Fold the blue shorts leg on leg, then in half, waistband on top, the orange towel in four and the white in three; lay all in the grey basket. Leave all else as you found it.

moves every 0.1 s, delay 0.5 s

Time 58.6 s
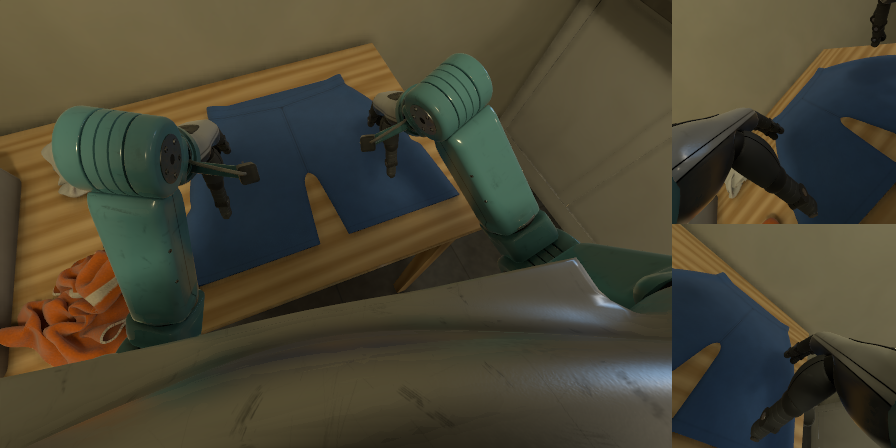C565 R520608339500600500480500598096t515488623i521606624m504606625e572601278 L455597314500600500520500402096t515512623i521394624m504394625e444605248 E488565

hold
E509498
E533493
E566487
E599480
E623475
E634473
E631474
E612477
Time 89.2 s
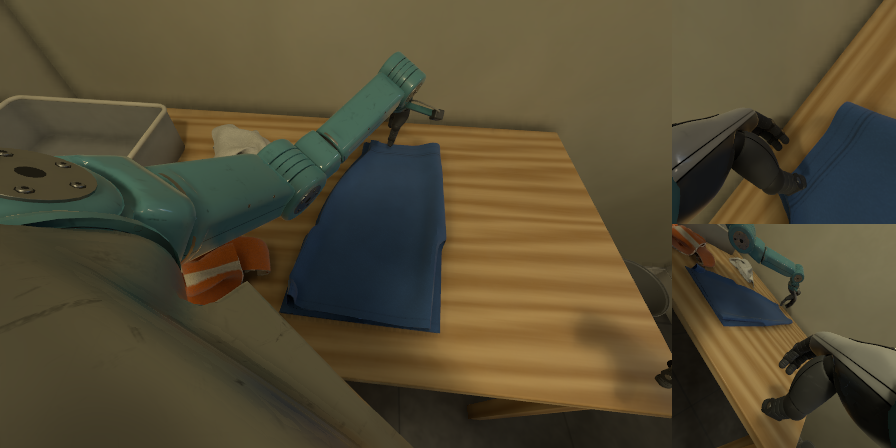C554 R597594252497599516479484596052t515513624i521580625m504580625e606547152 L535618404495600504475503403052t515486625i521419625m504420625e480581327 E543555

R504500497
L500500501500500499500
hold
L500500500500500500500
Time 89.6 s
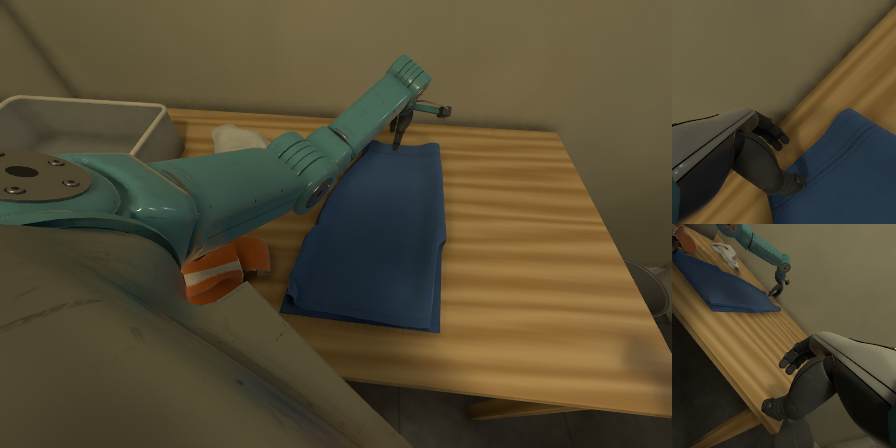C554 R608594244498598518491482598052t515513624i521580625m504580625e601539143 L538621404499600498486498401052t515486625i521419625m504420625e485578327 E543555

hold
L500503499
L499506499
L499508499
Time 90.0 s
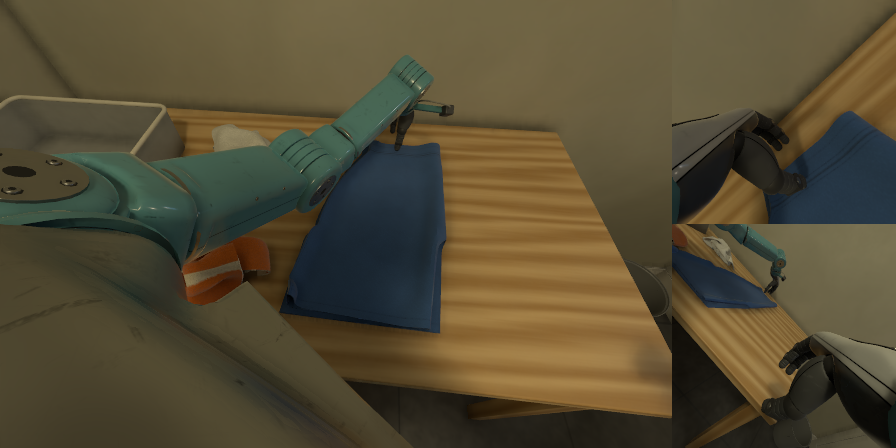C554 R610594242499598517494483598052t515513624i521580625m504580625e600537141 L538621404500600498489498401052t515486625i521419625m504420625e486577327 E543555

L500509499
L500510498
L500510498
L500509499
L500506499
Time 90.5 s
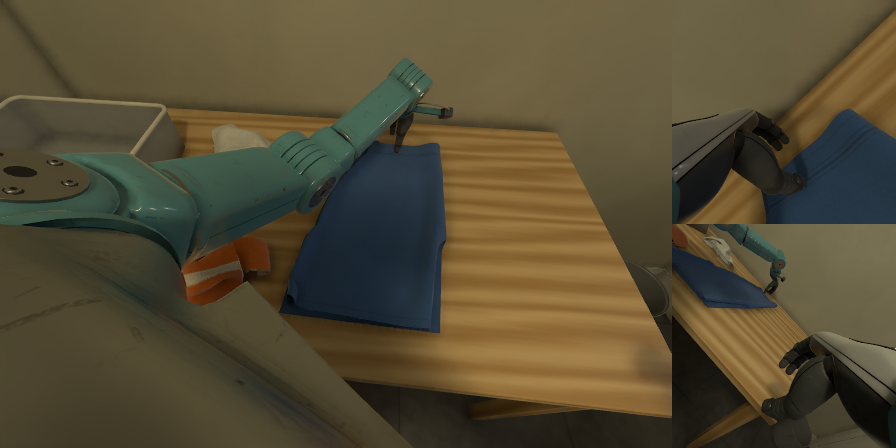C554 R610594242499598517493483598052t515513624i521580625m504580625e600537141 L538623404500600498489498401052t515486625i521419625m504420625e486577327 E543555

L500504499t500501499
hold
hold
L500503500
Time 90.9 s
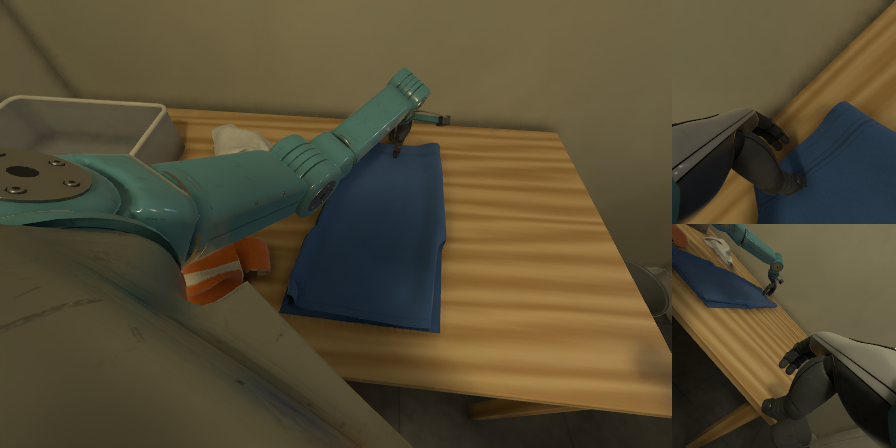C554 R610594242499598517493483598052t515513624i521580625m504580625e600537141 L538627403500600498489498401052t515486625i521419625m504420625e486578326 E543555

hold
Lt500498501i500503500m500503500
L500503498t500495501i500505500m500505500
L500503497i500505500m500505500
L499503497t500495500i500505500m500505500
L499503497t501495500i500505500m500505500
L499503497i500505500m500505500
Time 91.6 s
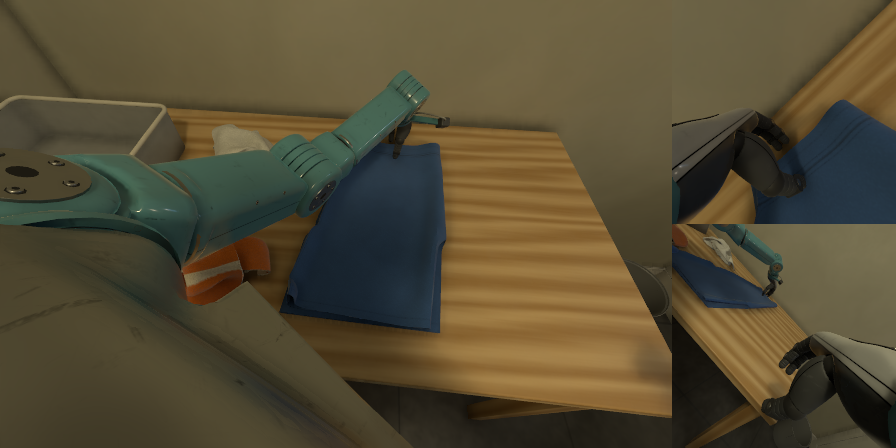C554 R610594242499598517493483598052t515513624i521580625m504580625e600537142 L538628403500600497489497401052t515487624i521419625m504420625e486578326 E543555

L499503497t501496500i500505500m500505500
L499503497t500496500i500505500m500505500
L500503497t500496500i500505500m500505500
L500503497t500496500i500505500m500506500
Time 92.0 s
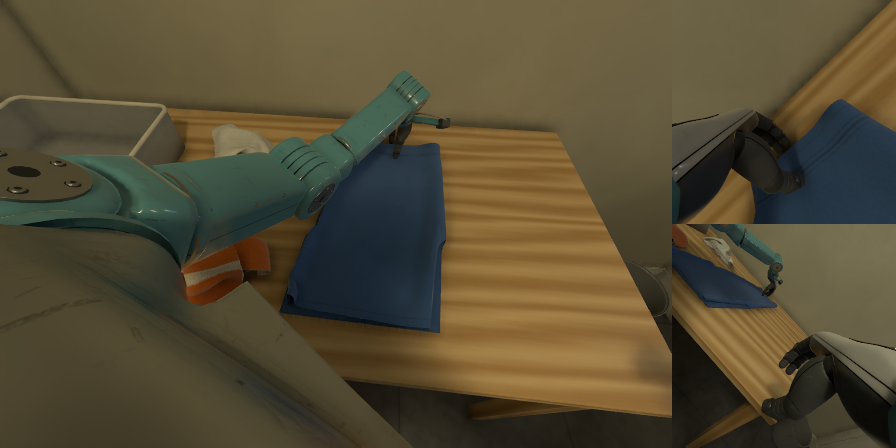C554 R610594242499598517493483598052t515513624i521580625m504580625e600537142 L538628403500600497489497401042t515483624i521425625m504426625e486579326 E543555

L499504497t500495500i500505500m500506500
L499504497t501495500i500505500m500506500
L499503497t501495500i500505500m500506500
L499504496t501495500i500506500m500506500
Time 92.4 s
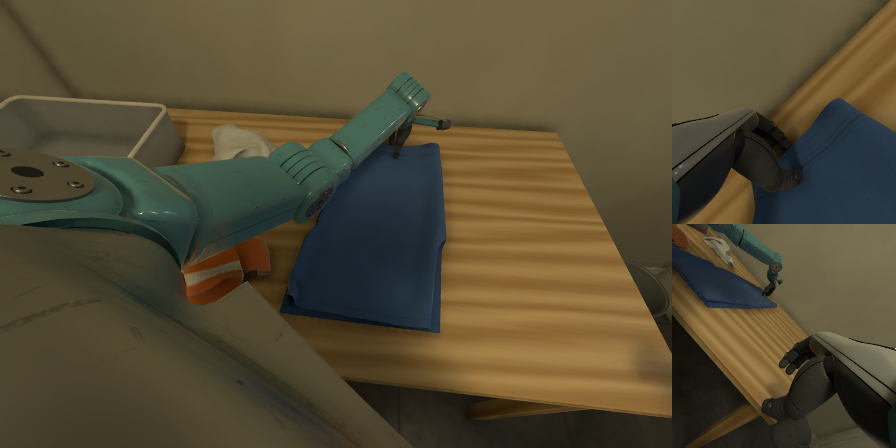C554 R610594242499598517493483598052t515513624i521580625m504580625e600537142 L538627401500600498489498401032t515478624i521431625m504432626e485580325 E543555

L499504496t500495500i500506500m500506499
Lt500495500i500506500m500507499
L499504497t500495500i500507500m500507499
Lt501494499i500507499m500506499
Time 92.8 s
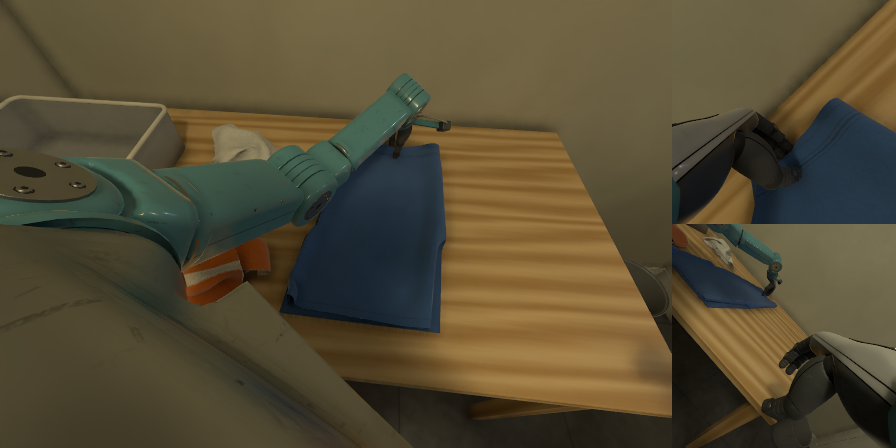C554 R610594242499598517493483598052t515513624i521580625m504580625e600537142 L538627400500600498489498401022t515474624i521437626m504438626e484581325 E543555

L499504498t501493500i500508499m500507499
Lt501498499i500507498m500502499
Lt501497500m501503499
Lt501485496i499509497m501507497
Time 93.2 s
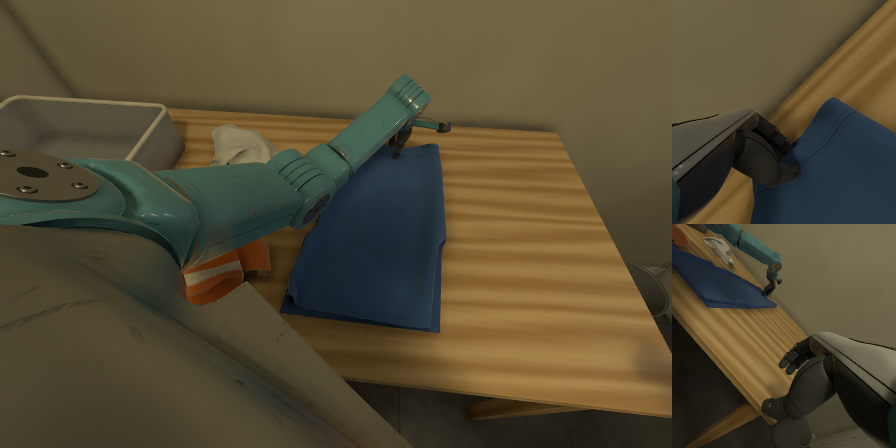C554 R610594242499598517493483598052t515513624i521580625m504580625e600537142 L538627399500600498489498401012t515471625i521443626m504444626e484583324 E543555

Lt503474491i498512494m501511495
Lt504466486i497517491m501513493
Lm501512494
hold
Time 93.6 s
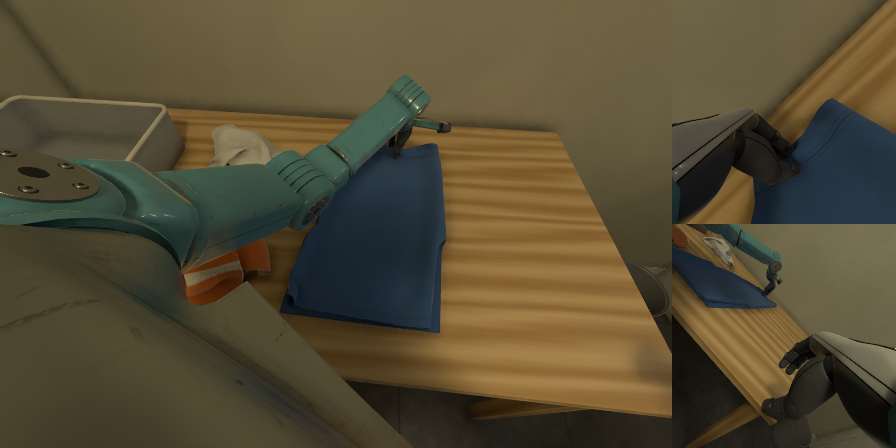C554 R610594242499598517493483598052t515513624i521580625m504580625e600537142 L538627399500600498489498401007t515470625i522450626m504446626e483583324 E543555

Lm499510495
L500503500
Rt500498500i500502500m500502500 Lt504471488i497518491
R500501502499498500500 L500503501t503483494i498506497m500499498
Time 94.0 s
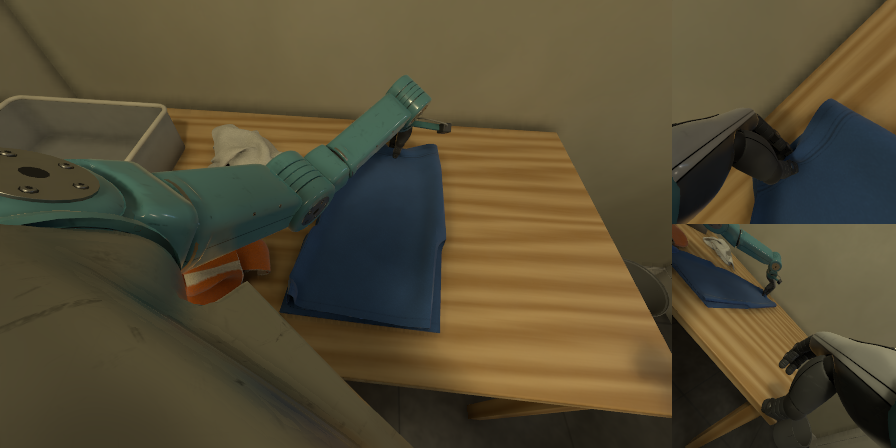C554 R610594242499598517493483598052t515513624i521580625m504580625e600537142 L538627399500600498489498401001t514466624i521451625m505450625e483583324 E543555

R499501504499495499500m500502500 Lt502505499i500482502m500486500
R499501505499493499500 L499502502t502521501i500469501m500469501
R499501505499493500500 L499501503t502526501i500469500m500471501
R499501506499493500500 L500500503t501526500i499475498m501479500
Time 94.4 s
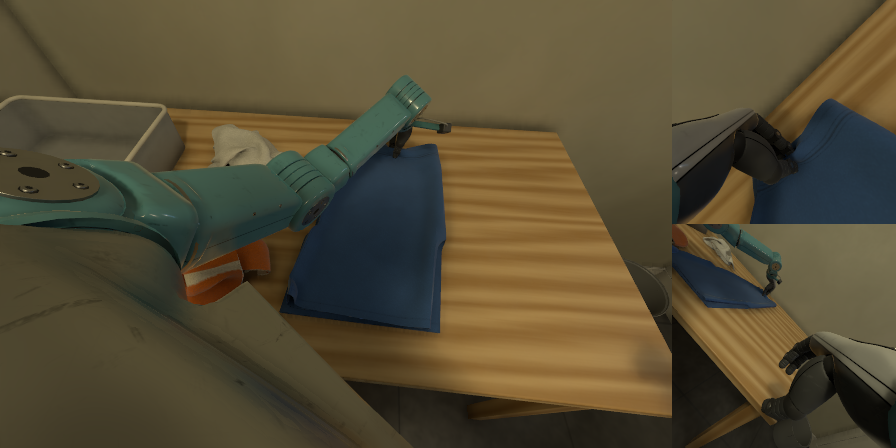C554 R610594242499598517493483598052t515513624i521580625m504580625e600537142 L538627399500600498489498401000t514466624i522451625m504451625e483583324 E543555

R499502506499493499500 L501499502t501519498i500489498
R499502506499493499500 L501498502t500513498i500498500
R499502506498493499500 L500497503t500505499m499500500
R499502507498494499500 L500497503t499495501m499501500
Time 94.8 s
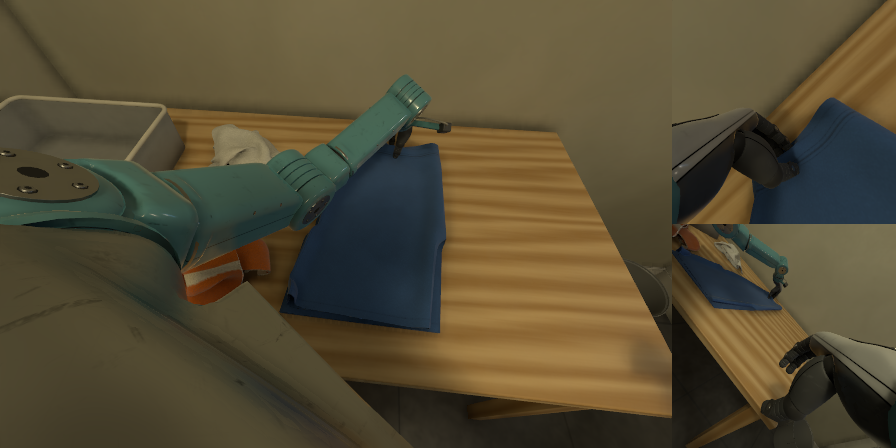C554 R609594244499599516486484598055t515512624i521582625m504582625e601539143 L538627399500600498489498401028t515474624i521432627m504431626e484583324 E543555

R499502508499493499500 L500496502t499492501
R499502508499493500500 L500495502
R499502508499493500500e506506511 L500495502t500496501
R498503509499494499500e506505512 L500494501
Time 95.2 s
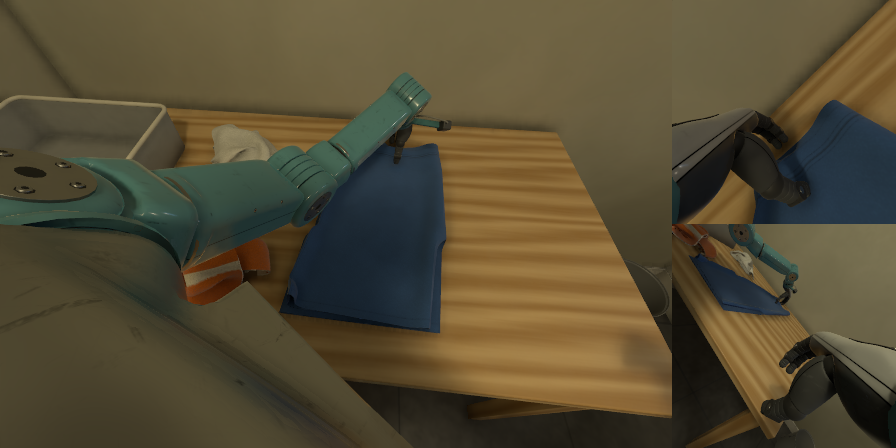C554 R609595246498599514476486596055t515512624i521582625m504582625e603542147 L538627400500600498489497401066t516497623i521416625m505417625e484581324 E543555

R498503509499493499500e506506513 L500493501500501500500t500499500
R498503508499493499500 L499492500502506502500
R498502509499493499500 L498491499503511504500
R499502509499494499500 L496489497504513505500
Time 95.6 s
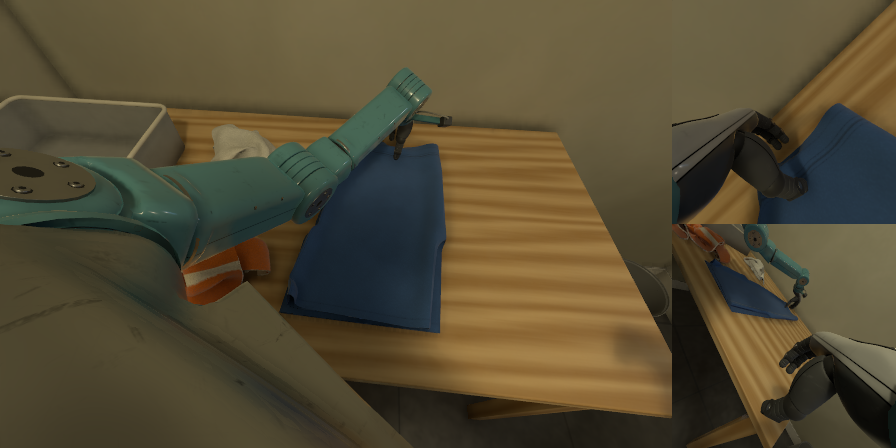C554 R608596249497599512466488593055t515512624i521582625m504582625e606546151 L538625401500600498489498401058t515490624i521417626m504418625e485580325 E543555

R499503509498494499500 L494488496504514505500
R498503509498493500500 L491488496504514505500
R498503510499493500500 L490488496503514504500
R498502509499493499500 L490488495503514504500
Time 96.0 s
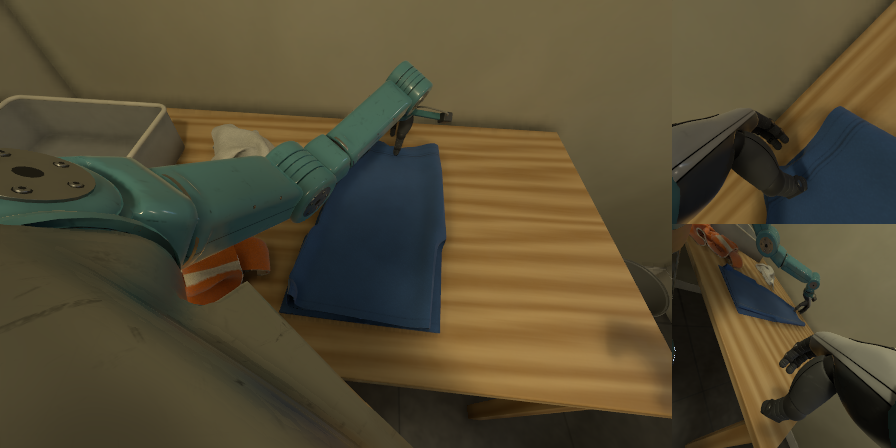C554 R607597253497599510457490590055t515512624i521582625m504582625e608549157 L538622401498600499483499401056t515489624i521417626m504418625e484580325 E543555

R498502508499493499500 L489488495504514505500
R498503508499493499500 L489490496504514505500
R499503509499494499500 L490492496504514504500
R499502509499494499500 L491494495505515504500
